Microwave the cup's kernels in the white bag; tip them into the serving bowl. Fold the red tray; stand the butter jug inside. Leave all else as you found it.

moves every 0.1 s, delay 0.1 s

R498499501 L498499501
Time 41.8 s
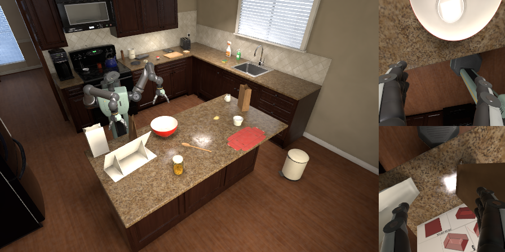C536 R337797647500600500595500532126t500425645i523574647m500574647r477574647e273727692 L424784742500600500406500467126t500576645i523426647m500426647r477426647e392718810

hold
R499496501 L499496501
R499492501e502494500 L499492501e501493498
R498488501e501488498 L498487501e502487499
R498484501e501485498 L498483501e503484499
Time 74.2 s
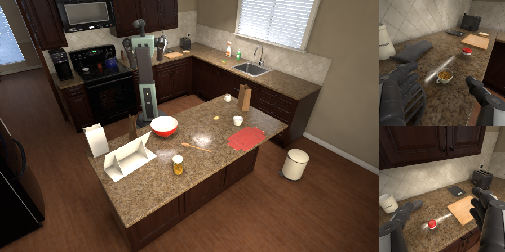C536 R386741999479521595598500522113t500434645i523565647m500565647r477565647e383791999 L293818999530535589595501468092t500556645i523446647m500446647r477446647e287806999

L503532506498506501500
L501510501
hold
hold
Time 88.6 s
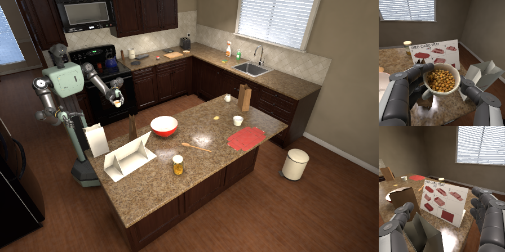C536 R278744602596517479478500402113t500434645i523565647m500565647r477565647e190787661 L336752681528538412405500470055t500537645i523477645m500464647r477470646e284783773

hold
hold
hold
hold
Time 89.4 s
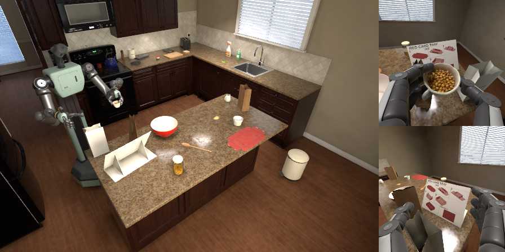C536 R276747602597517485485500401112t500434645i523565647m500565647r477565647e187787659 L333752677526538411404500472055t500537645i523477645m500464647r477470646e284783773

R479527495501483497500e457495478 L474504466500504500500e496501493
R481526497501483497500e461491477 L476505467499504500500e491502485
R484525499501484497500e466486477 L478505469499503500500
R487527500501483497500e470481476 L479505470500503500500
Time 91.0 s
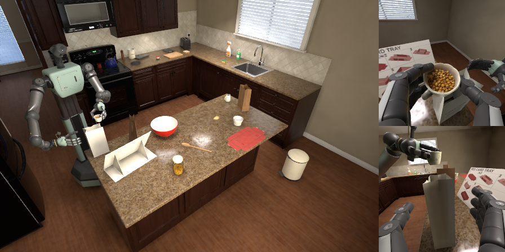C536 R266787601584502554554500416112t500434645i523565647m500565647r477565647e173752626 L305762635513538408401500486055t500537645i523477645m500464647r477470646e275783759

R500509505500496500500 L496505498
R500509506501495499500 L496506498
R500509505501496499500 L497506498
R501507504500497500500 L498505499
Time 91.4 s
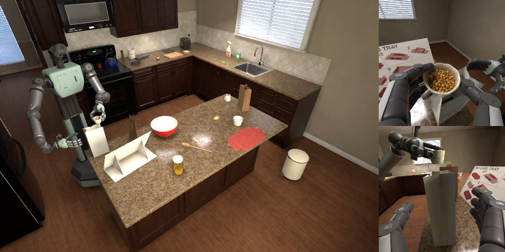C536 R266791602581500559559500419112t500434645i523565647m500565647r477565647e176749625 L303765633512538408401500487055t500537645i523477645m500464647r477470646e274784759

R501503504500498500500 L499502500499501500500
L499500502
L499499503500500500500
hold
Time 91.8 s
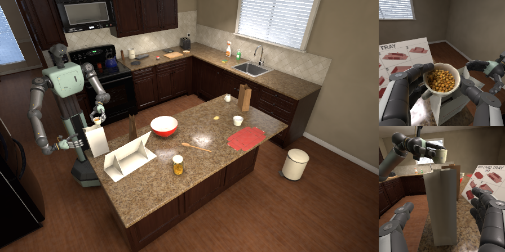C536 R266793602579500561561500421112t500434645i523565647m500565647r477565647e179749626 L303767633512537408401500488055t500537645i523477645m500464647r477470646e273785759

R498499503
R499499503
hold
R500498504
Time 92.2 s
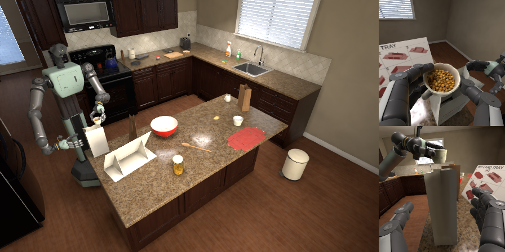C536 R266793602579500561561500421112t500434645i523565647m500565647r477565647e178749626 L303767633512537408401500487055t500537645i523477645m500464647r477470646e273785759

hold
hold
hold
L499498502501500498500
L499495502509500489500
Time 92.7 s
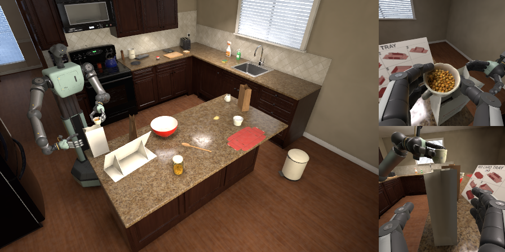C536 R266793602579500561561500421112t500434645i523565647m500565647r477565647e178749626 L303766633512537408401500487055t500537645i523477645m500464647r477470646e273785759

L499492501517500478500
L499492501520500473500
L497494501521500473500
L496496500520500476500
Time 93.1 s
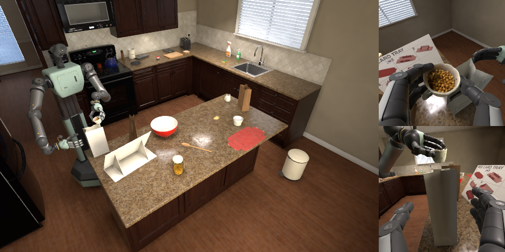C536 R266793602579500561561500421112t500434645i523565647m500565647r477565647e178749626 L303765633524550417405530490055t500537645i523477645m500464647r477470646e280777755

L495497499518500478500
L496498499516500480500
L496499499514500481500
R500498504 L495501499514500482500
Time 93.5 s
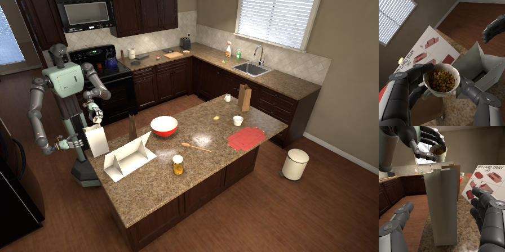C536 R266793602579500561561500421112t500434645i523565647m500565647r477565647e178749626 L302764632544559432421562503055t500537645i523477645m500464647r477471646e284767748

L494501499514500482500
L493498498514500482500
L493496498514499482500
L493496497514500483500
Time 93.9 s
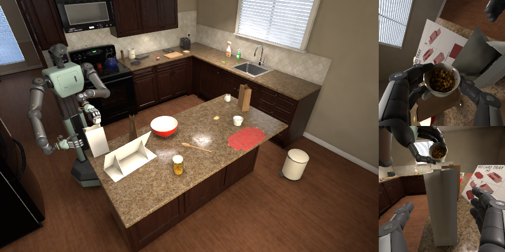C536 R266793603579500561561500421112t500434645i523565647m500565647r477565647e178749626 L301765631560557445441579518055t500537645i523477645m500464647r477471646e285758742

L493497497514500483500
L493497498514500482500
L493497498514500482500e488477479
L493498497514500482500e485477479
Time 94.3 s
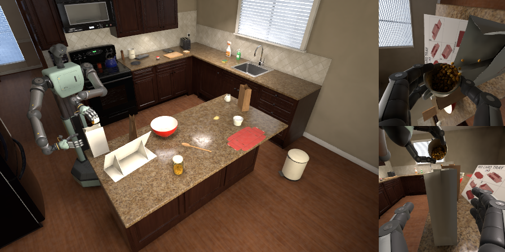C536 R266793602579500561561500421112t500434645i523565647m500565647r477565647e178749626 L298764629575549456464586536055t500537645i523477645m500464647r477471646e281750734

L492499497514500482500e483480480
L492501497514500482500
R499498503 L492501497513500482500
L493500498512500484500
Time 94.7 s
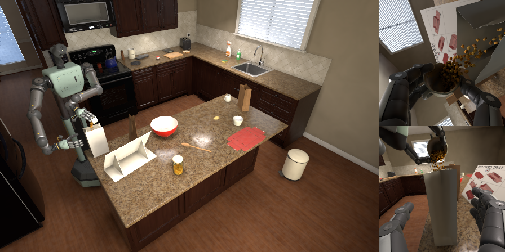C536 R266793602579500561561500421112t500434645i523565647m500565647r477565647e178749626 L296764627587535466488583554055t500537645i523477645m500465647r477471646e274742726

L495500499511500487500
L497500501506500492500
hold
L500499503500500500500
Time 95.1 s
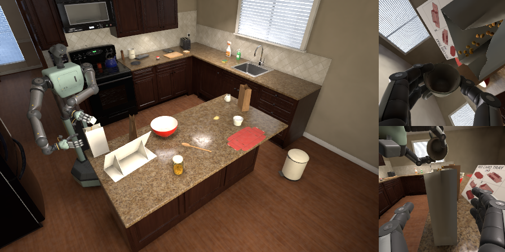C536 R266793602579500561561500421112t500434645i523565647m500565647r477565647e178749626 L294764626593521470504575566055t500537645i523477645m500464647r477471646e268738722

L501498503499500503500
L504498506490500514500
L508497509479500527500
L513497512474500534500
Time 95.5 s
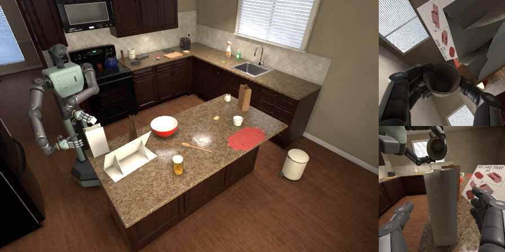C536 R266793602579500561561500421112t500434645i523565647m500565647r477565647e178749626 L294764626591527468498579561055t500537645i523477645m500464647r477471646e271740723

L514498513472500535500
L513501513471500536500e522531533
L511502511472500536500
L510499509472500536500
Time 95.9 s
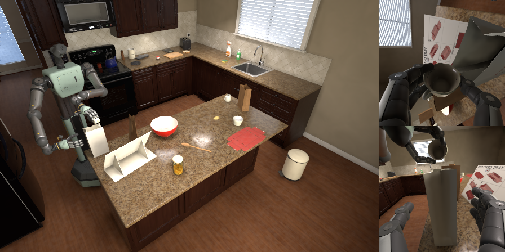C536 R267793603579500561561500421112t500434645i523565647m500565647r477565647e178749626 L299764630568555451452584526055t500537645i523477645m500465647r477471646e283754737

L509496508473500534500
L507496507477500529500e497529524
L505499506480500524500
L503501505480500524500
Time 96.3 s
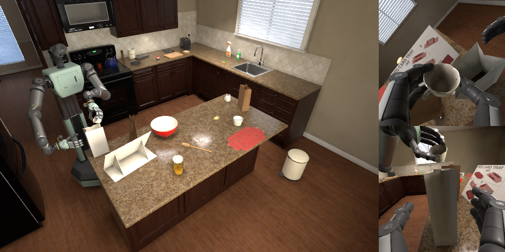C536 R266793602579500561561500421112t500434645i523565647m500565647r477565647e178749626 L302764632541560431418557501055t500537645i523477645m500464647r477471646e283770749

L503503504479500526500
L502504503479500526500
L501505502480500524500e483522513
L500504502487500515500
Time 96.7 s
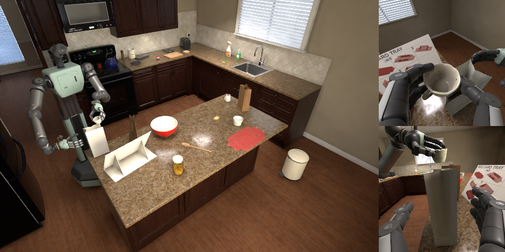C536 R266793603579500561561500421112t500434645i523565647m500565647r477565647e178749626 L303765633517545413402515488055t500537645i523477645m500464647r477471646e276781757

hold
hold
hold
hold
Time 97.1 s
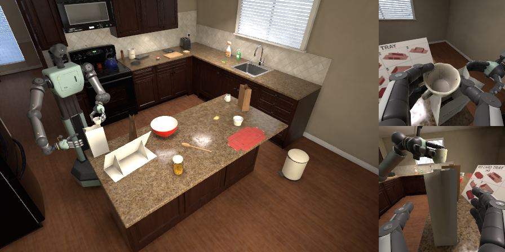C536 R266793602579500561561500421112t500434645i523565647m500565647r477565647e178749626 L303766633512537408401500487055t500537645i523477645m500464647r477471646e273785759

hold
L499499503
hold
hold
hold
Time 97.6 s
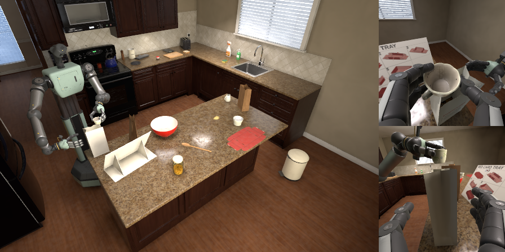C536 R266793603579500561561500421112t500434645i523565647m500565647r477565647e178749626 L303766633512537408401500487055t500537645i523477645m500464647r477471646e273785759

Rt500503500i500497500m500497500r500497500 L500485503
R501498504t500505500i500495500m500495500r500495500 L501472506
R508498510 L503471514500501500500
R516499517i500495500m500495500r500495500 L506478523500502500500
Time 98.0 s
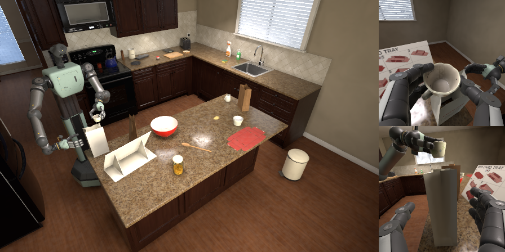C536 R267793603580500561561500420106t500438645i523561647m500561647r477561647e178749626 L303759634512537408401500488055t500537645i523477645m500464647r477471646e274783757

R520499520t500502500i500495500m500495500r500495500 L509484530500502500500e513495506
R521498521t500502500 L510488533500502500500
R521497520t500502500 L510490533500503500500
R520498520t500501500 L509491532500503500500
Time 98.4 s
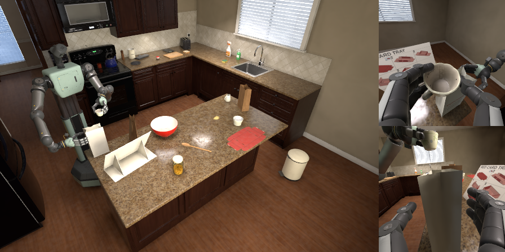C536 R276793610579500561561500421098t500440645i523556647m500556647r477556647e182752627 L307753647509537408400500490055t500537645i523477645m500464647r477471646e278781759

R519499519t500504500i500497500m500497500r500497500 L509491532500503500500e522493522
R520499519499500500500t500500499i500499500m500499500r500499500 L508491533500503500500e530489533
R521498520t500502500i500499500m500499500r500499500 L509491534500503500500e532486538
R519498519i500501500m500501500r500501500 L509491531500503500500e528486535
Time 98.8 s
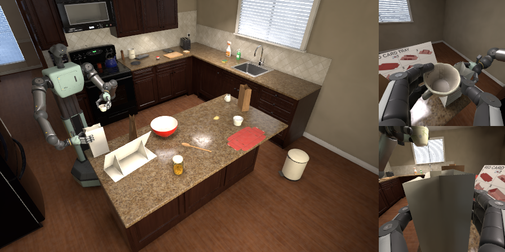C536 R286793617579500561561500421095t500442645i523555647m500555647r477555647e187754630 L311750660505537407400500494055t500537645i523477645m500464647r477471646e287779769

R511498513t500501500 L505494520e517490522
hold
L498499500
hold
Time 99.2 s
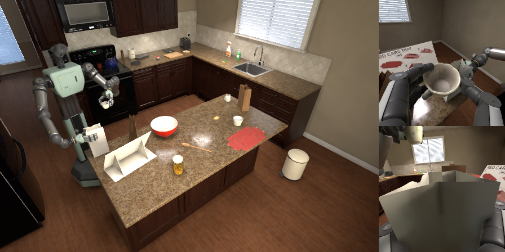C536 R290793621580500561561500420094t500443645i523555647m500555647r477555647e190755632 L313748667503537407400500496055t500537645i523477645m500464647r477471646e295775779

hold
hold
L501498503
R498497504
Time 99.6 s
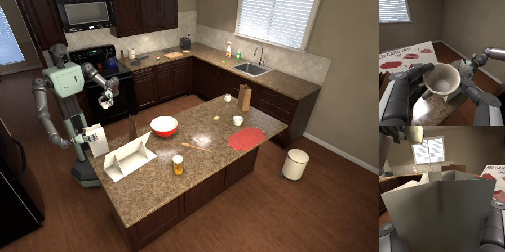C536 R290793620580500561561500420094t500443645i523555647m500555647r477555647e190755632 L313748667503537407400500496055t500537645i523477645m500464647r477471646e295775779

hold
hold
hold
R499498503
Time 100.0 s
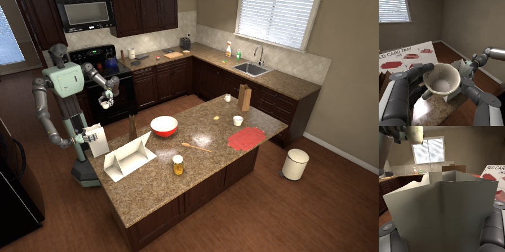C536 R290793621580500561561500420094t500443645i523555647m500555647r477555647e190755632 L314748667503537407400500496055t500537645i523477645m500464647r477471646e295775779

Rt500502500i500498500m500498500r500498500
Rt500505500i500495500m500495500r500495500
hold
Ri500495500m500495500r500495500
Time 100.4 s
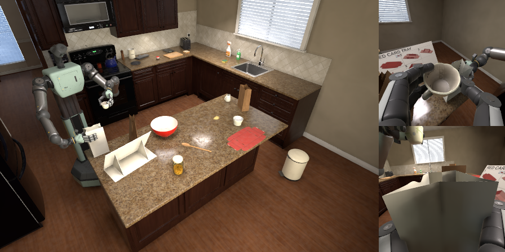C536 R290793621580500561561500420089t500446645i523552647m500552647r477552647e190755632 L314748667504537407400500496055t500537645i523477645m500464647r477471646e295775779

Rt500502500i500495500m500495500r500495500
Rt500502500i500495500m500495500r500495500
Rt500503500i500495500m500495500r500495500
Rt500504500i500495500m500495500r500495500
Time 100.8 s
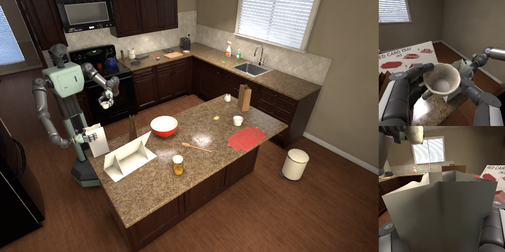C536 R290793621580500561561500420081t500448645i523547647m500547647r477547647e190755632 L314748667504537407400500496055t500537645i523477645m500464647r477471646e295775779

Rt500504500i500495500m500495500r500495500
Rt500504500i500495500m500495500r500495500
Rt500504500i500495500m500495500r500495500
Rt500504500i500495500m500495500r500495500
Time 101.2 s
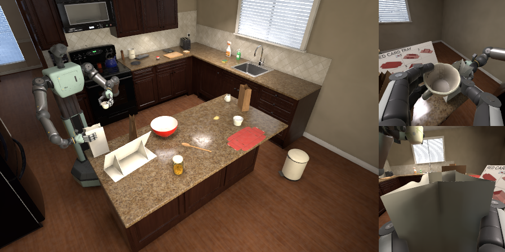C536 R290793621580500561561500420071t500452645i523541647m500541647r477541647e190755632 L314748667504537407400500496055t500537645i523477645m500464647r477471646e295775779

Rt500504500i500495500m500495500r500495500
Rt500505500i500495500m500495500r500495500
Rt500505500i500495500m500495500r500495500
Rt500505500i500495500m500495500r500495500
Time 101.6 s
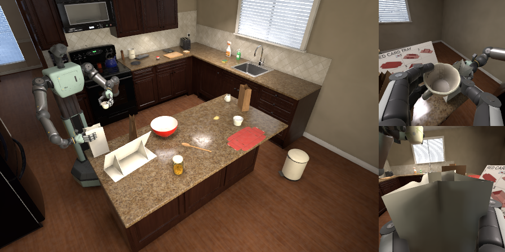C536 R290793621580500561561500420061t500457645i523535647m500535647r477536647e190755632 L314748667504537407400500496055t500537645i523477645m500464647r477471646e295775779

Rt500505500i500495500m500495500r500495500
Rt500505500i500495500m500495500r500495500
Rt500505500i500495500m500495500r500495500
Rt500505500i500495500m500495500r500495500
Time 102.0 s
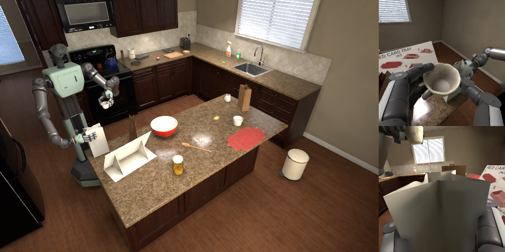C536 R290793621580500561561500420050t500462645i523530647m500530647r477530647e190755632 L314748667504537407400500496055t500537645i523477645m500464647r477471646e295775779

Rt500505500i500495500m500495500r500495500
Rt500505500i500495500m500495500r500495500
Rt500505500i500495500m500495500r500495500
Rt500505500i500495500m500495500r500495500
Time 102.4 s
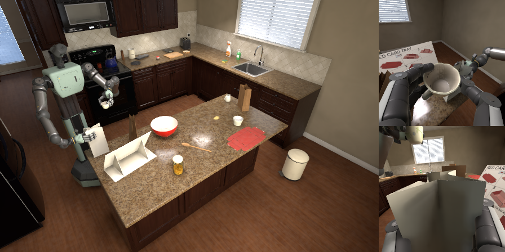C536 R290793621580500561561500420039t500467645i523524647m500524647r477525647e190755632 L314748667504537407400500496055t500537645i523477645m500464647r477471646e295775779

Rt500505500i500495500m500495500r500495500
Rt500505500i500495500m500495500r500495500
Rt500505500i500495500m500495500r500495500
Rt500505500i500495500m500495500r500494500
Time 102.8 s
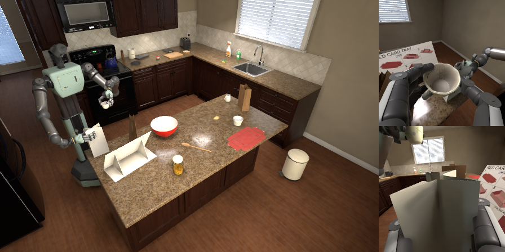C536 R290793621580500561561500420028t500472645i523518647m500518647r477519647e190755632 L314748667504537407400500496055t500537645i523477645m500464647r477471646e295775779

Rt500505500i500495500m500495500r500494500
Rt500505500i500495500m500495500r500494500
Rt500505500i500495500m500495500r500494500
Rt500505500i500495500m500495500r500494500
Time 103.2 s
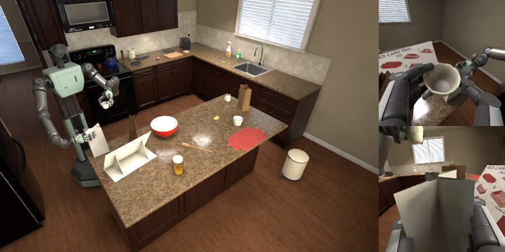C536 R290793621580500561561500420017t500477645i523512647m500512647r477513647e190755632 L314748667504537407400500496055t500537645i523477645m500464647r477471646e295775779

Rt500505500i500495500m500495500r500494500
Rt500505500i500495500m500495500r500494500
Rt500506500i500494500m500494500r500493500
Rt500506500i500494500m500494500r500493499
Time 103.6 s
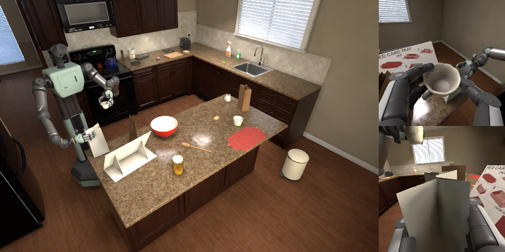C536 R290793621580500561561500420006t500483645i523507647m500507647r477506647e190755632 L314748667504537407400500496055t500537645i523477645m500464647r477471646e295775779

Rt500506500i500494500m500494500
Rt500506499
Rt500503499i500498499m500497499r500498499
Rt500508497i500496498m500494497r500495498
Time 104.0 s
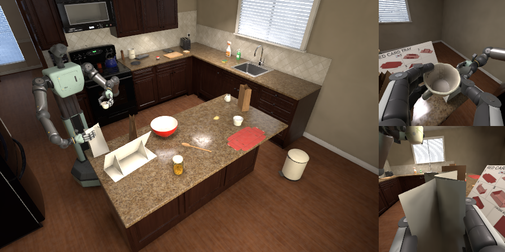C536 R290793621580500561561500420002t500485646i523501647m500504648r477502647e190755632 L314748667504537407400500496055t500537645i523477645m500464647r477471646e295775779

Rt500513494i500494497m500491496r500493497
Rt500516493i500493497m500489495r500491496
Rm500489495
hold
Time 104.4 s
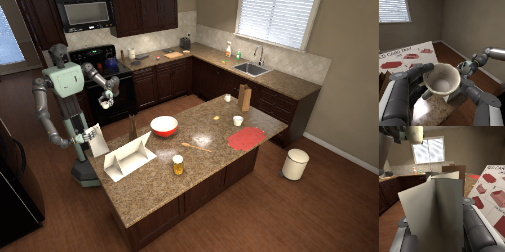C536 R290793621580500561561500420001t500486645i523498645m500505648r477499646e190755632 L314748667504537407400500496055t500537645i523477645m500464647r477471646e295775779

hold
hold
hold
R499482504495500496500e484506496
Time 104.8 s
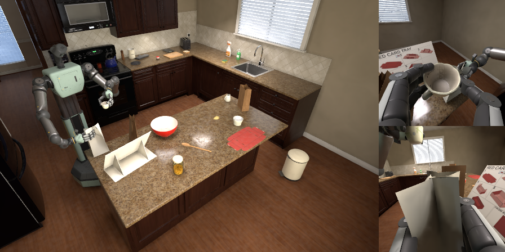C536 R290793621580500561561500420001t500487645i523497645m500506649r477498646e190755632 L314748667504537407400500496055t500537645i523477645m500464647r477471646e295775779

R499466503489500492500e469510493
R498459502483501490500e468509494
R499459502477502489500
R501461501471504489500r500496498
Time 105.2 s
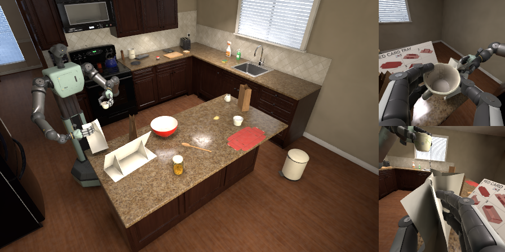C536 R290782621580502560559482422001t500487645i523497645m500506649r477498645e179759630 L314748667503537407400500496055t500537645i523477645m500464647r477471646e295775779

R503464500468505489500
R503464500467506489500
R503464501467506489500
R503465501467505489500
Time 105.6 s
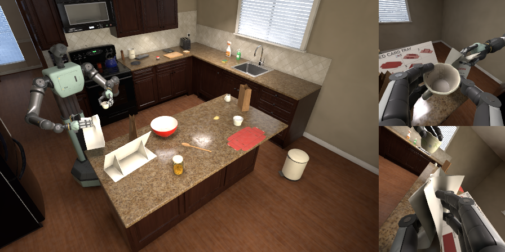C536 R291764620586517548546434440001t500487645i523497645m500506649r477496645e167760629 L314748667503537407400500496055t500537645i523477645m500464647r477471646e295775779

R503465501467505489500
R503466501467505489500
R503465501466505489500
R503466501467505489500
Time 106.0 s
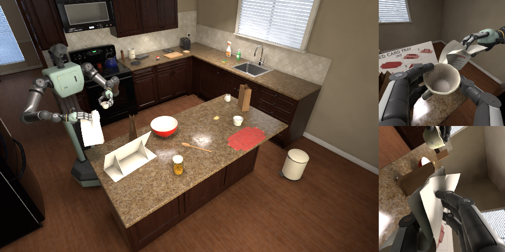C536 R293752619592522532531409473001t500488645i523497645m500507649r477496645e160757626 L313748667503537407400500496055t500537645i523477645m500464647r477471646e295775779

R502466501467506489500
R503467501467506489500
R503467500467505489500
R503466500467505490500
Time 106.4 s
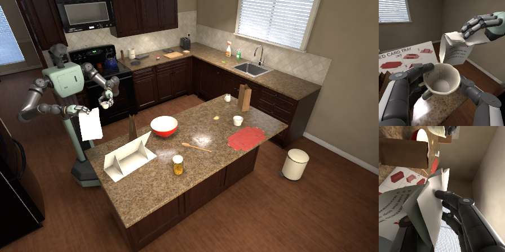C536 R295735619598518511514404526001t500488645i523496645m500507649r477496645e156753625 L313748667503537407400500496055t500537645i523477645m500464647r477471646e295775779

R503466501467506490500
R503468501467506489500
R503470500468505489500
R502480501480503493500
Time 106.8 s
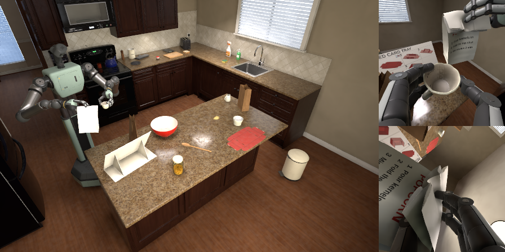C536 R296723618600506498506423564001t500488645i523495644m500508649r477494644e155751624 L314748667503537407400500496055t500537645i523477645m500464647r477471646e295775779

R500493502
R499499502499500500500
hold
hold
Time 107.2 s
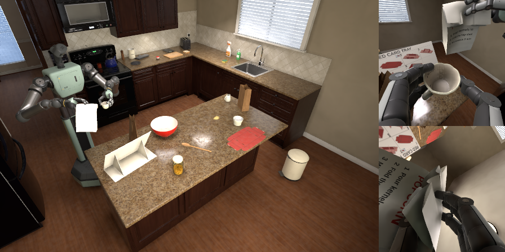C536 R297718618600500495504436576001t500488645i523495644m500508649r477494644e156751624 L314748667503537407400500496055t500537645i523477645m500464647r477471646e295775779

B500501501
B502507507
L500499502 B505517516
B507528526
